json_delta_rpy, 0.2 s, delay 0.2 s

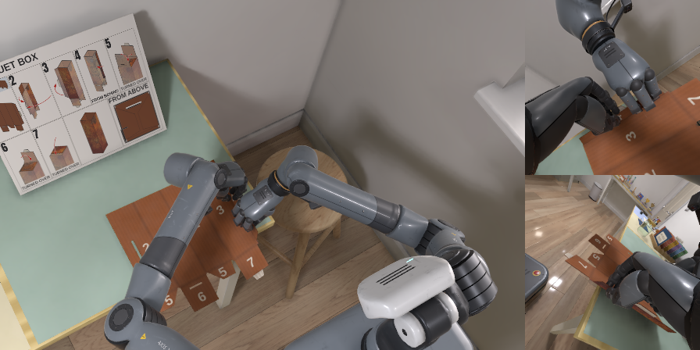R 469 -77 64, 1 4 -100, 0 100 4, 0, tips 18 43 121, 24 56 124, 6 57 123, -14 58 121. L 546 -55 98, -6 -7 -100, 0 100 -7, 2, tips 17 -38 123, 24 -56 124, 6 -57 124, -14 -59 121. Base. Camera 35 371 1482, 33 -33 -88, -50 -85 13

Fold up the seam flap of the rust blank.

{"right": {"position": {"x": 0.2, "y": -0.7, "z": -11.6}, "rotation": {"roll": -7.1, "pitch": 0.1, "yaw": -0.1}, "ring": {"ring_x": 0.0, "ring_y": -4.6, "ring_z": -2.1}}, "left": {"position": {"x": 1.7, "y": -9.7, "z": -12.8}, "rotation": {"roll": -0.6, "pitch": 0.7, "yaw": 0.4}, "grip": 0.07}}
